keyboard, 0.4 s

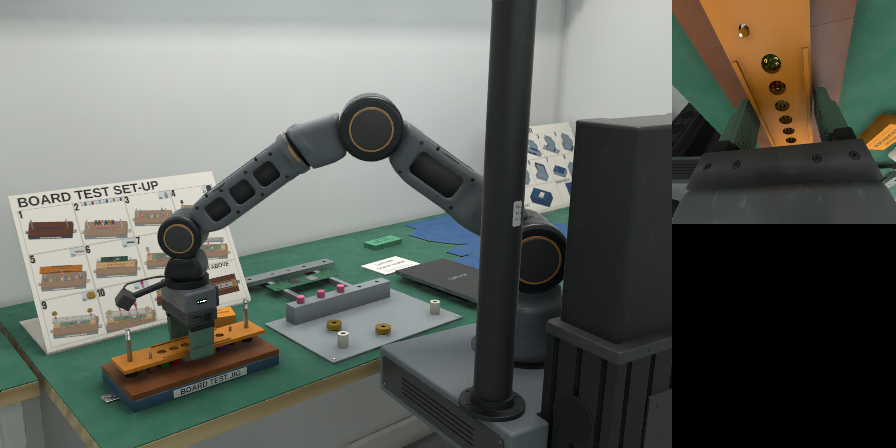R -243 467 1039, 0 100 0, -62 0 78, 65. Base. Camera 1322, 0 25 97, 100 1 0

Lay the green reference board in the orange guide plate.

> d1 r26 w18
